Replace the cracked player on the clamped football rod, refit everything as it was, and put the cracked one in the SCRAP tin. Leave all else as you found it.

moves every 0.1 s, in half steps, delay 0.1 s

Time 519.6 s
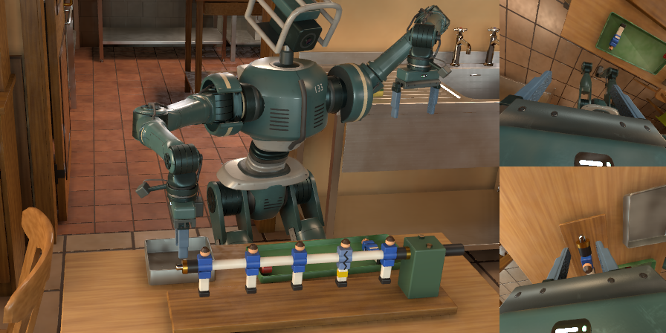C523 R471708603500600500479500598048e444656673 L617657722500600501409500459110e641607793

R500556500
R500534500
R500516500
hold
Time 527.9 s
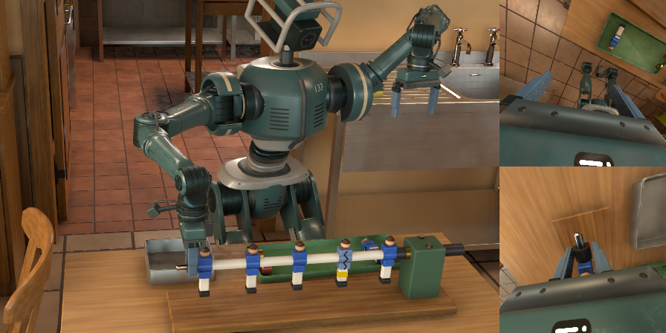C523 R476716604500600500479500598030e445660673 L617657722500600501409500459110e641607793

hold
hold
R493500499
R478500496
R452500491
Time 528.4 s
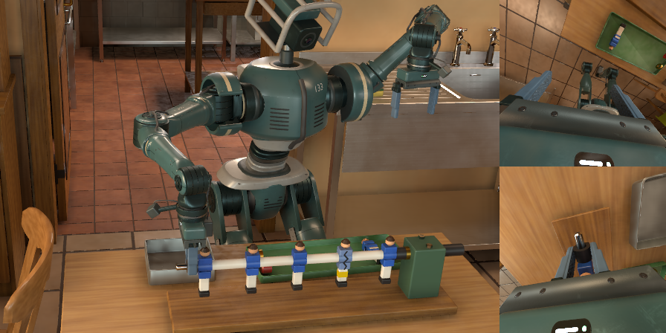C523 R475716604500600500479500598029e445660673 L617657722500600501409500459110e641607793

R428500485
R419498493
R433492511
R460486542e445488538
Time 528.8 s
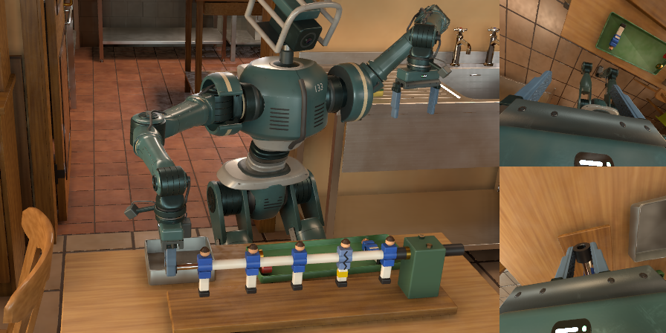C523 R461716602500600500479500598029e440660676 L617657722500600501409500459110e641607793

R494484574
R530492589
R565506583
R591518573502498501500
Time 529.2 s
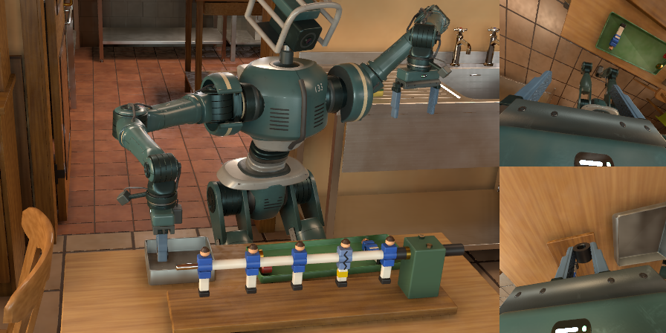C523 R462714617500600499479501598029e428659686 L617657722500600501409500459110e640607793

R602526564
R605528561501498498500
R605530561
R606530559501496498500e531500473
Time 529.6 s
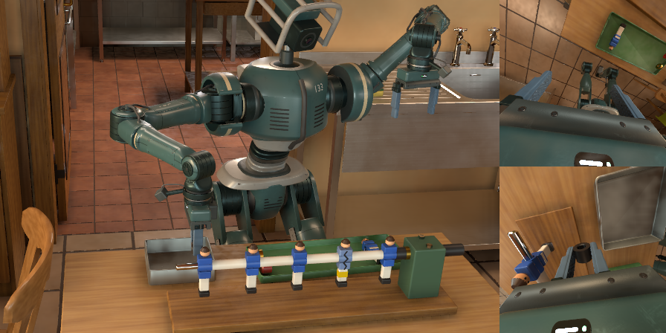C523 R483719631499600500477500597029e430661683 L617657722500600501409500459110e640607793

R604530558e537500468
R604526558e545502464
R603528559501498498500e555504462
R603528559
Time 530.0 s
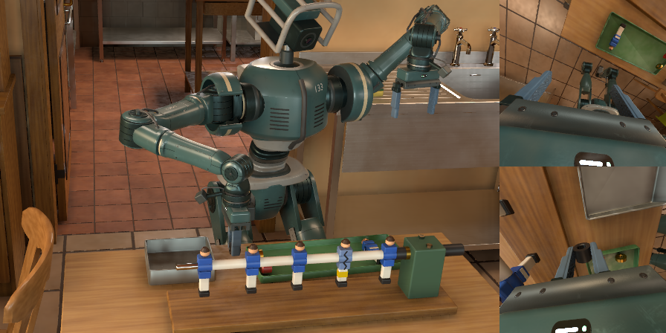C523 R505726644500600500476500597029e440661675 L617657722500600501409500459110e641607793

R602530558500496500500
R589536551
R566548539
R540556523
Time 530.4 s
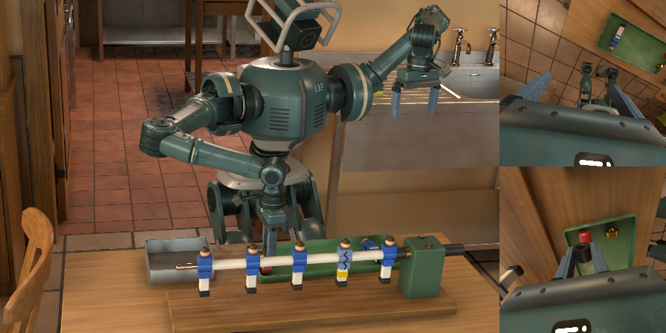C523 R525733656499600500474500596029e454664668 L617657722500600501409500459110e640607793

R518558509
R503548502
R500530500
R500516500
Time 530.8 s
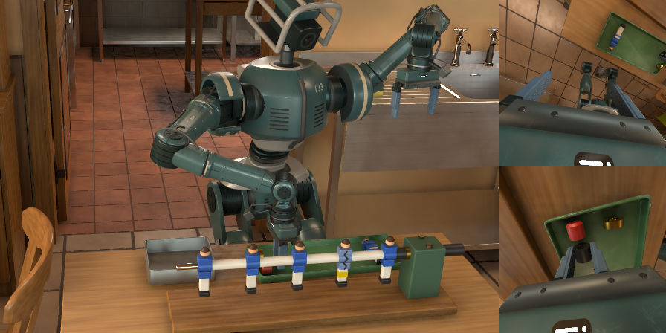C523 R529744658499600500474500597029e457669667 L617657722500600501409500459110e640607793

R500510500
hold
R498506499
hold
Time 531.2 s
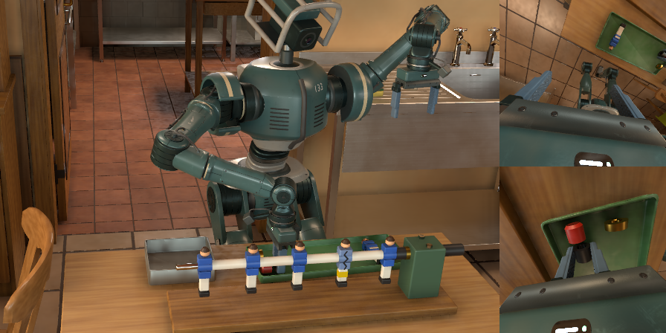C523 R529745658500600500474500596029e457669667 L617657722500600501409500459110e641607793

hold
R498504499
R498502499
hold
R498502499500500500511
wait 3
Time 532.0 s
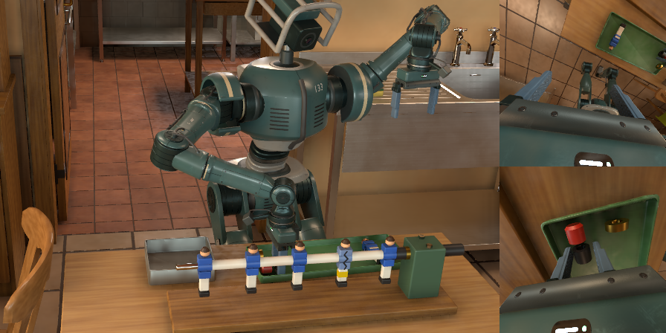C523 R529746658500600500474500596040e457670668 L617657722500600501409500459110e641607793

hold
hold
hold
hold
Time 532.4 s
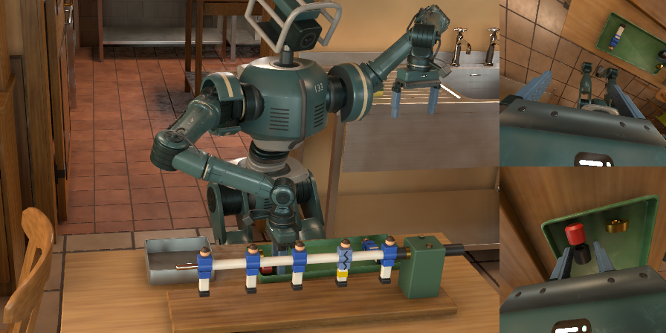C523 R529746658500600500474500596040e457670668 L617657722500600501409500459110e641607793

R500496500500500500506
R500482500e501484498
R500464500500500500508
R493432492
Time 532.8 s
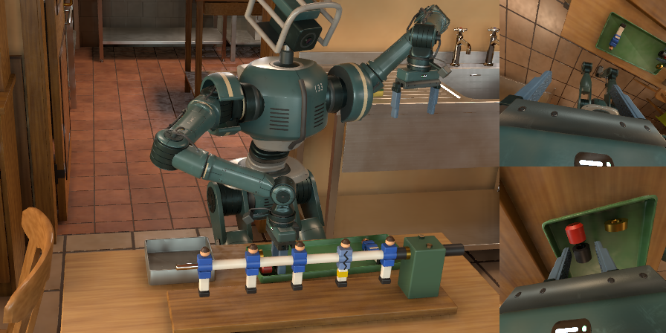C523 R529743658500600500474500596048e457667667 L617657722500600501409500459110e640607793

R482408481
R463406459
R445418437500502500500
R432430422
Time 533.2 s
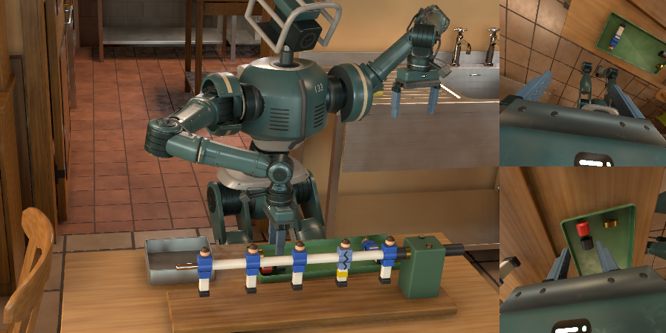C523 R523725652500600500474500597048e450660670 L617657722500600501409500459110e640607793

R428440417500504500500
R426444415
R425444414499502502500
R425444414500502503500e492480507
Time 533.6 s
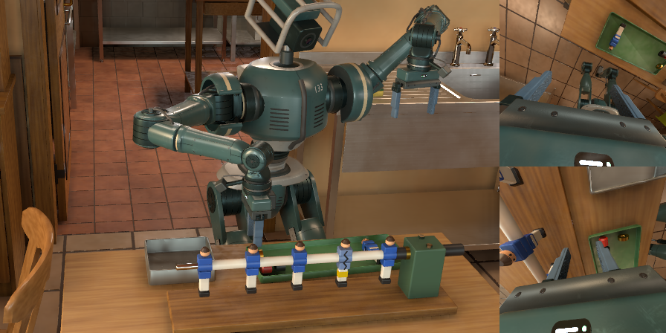C523 R508711633501600500476500597048e443657674 L617657722500600501409500459110e640607793

R426444415499504502500e502476501
R426448415500504500500
R430460418
R441494432499502502500
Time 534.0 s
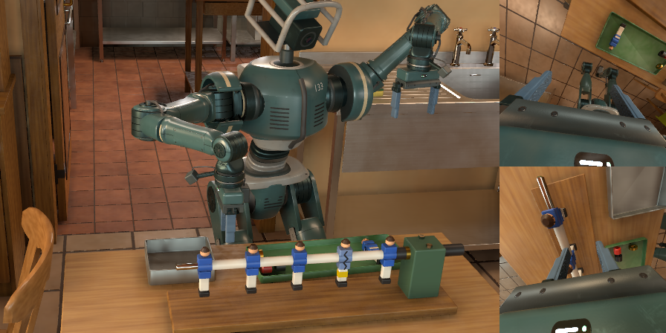C523 R492700615501600501478499598048e445653673 L617657722500600501409500459110e641607793

R456530449
R474560468
R489574484
R498570496
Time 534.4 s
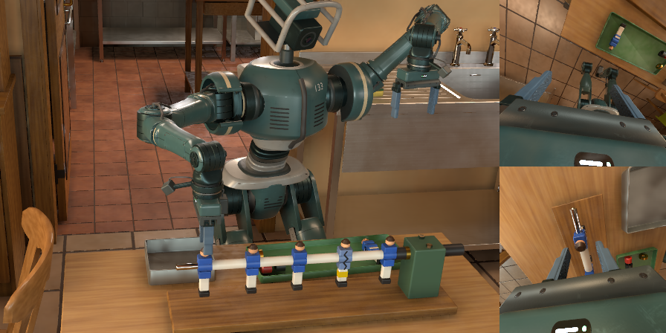C523 R484707606500600500479500598048e448657671 L617657722500600501409500459110e641607793

R500556500
R500534500
R500516500
hold
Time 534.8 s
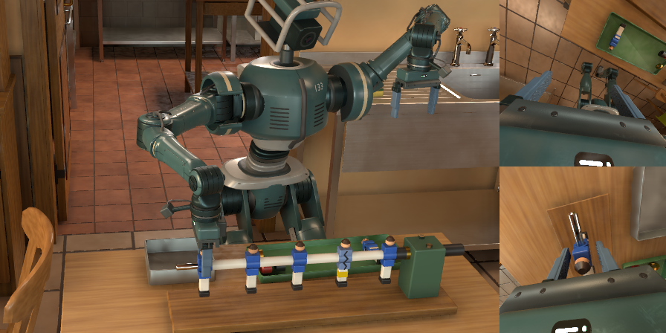C523 R484718605500600500479500598048e447660671 L617657722500600501409500459110e641607793

hold
hold
R500500500500500500460
R500500500500500500460
R500500500500500500460
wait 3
